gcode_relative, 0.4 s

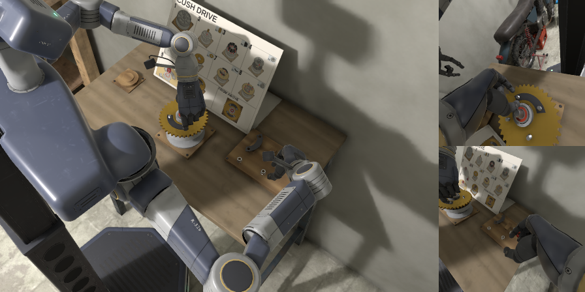R 429 -322 164, -19 38 -91, 89 45 0, 14, tips 15 26 124, 15 67 126, 6 43 74, -10 40 66, -22 39 60. L 383 -16 122, -7 3 -100, 55 84 -1, 12, tips 15 -27 124, 16 -64 125, 6 -45 63, -10 -42 56, -22 -42 51. Base. Camera -115 -685 1226, 39 40 -83, 72 -69 0

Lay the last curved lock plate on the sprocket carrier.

T1 G91 G1 X1.6 Y3.6 Z1.0 A-0.3 B-0.3 C0.5 S13.3
T1 M100 (thumb) 0.1 -0.6 0.8
T1 M100 (index) 0.1 1.9 0.0
T1 M100 (middle) -0.1 -0.2 1.4
T1 M100 (ring) 0.1 0.0 1.1
T1 M100 (little) 0.8 -0.1 -0.3
T2 G91 G1 X0.8 Y1.4 Z6.7 A0.1 B0.0 C0.5 S13.7
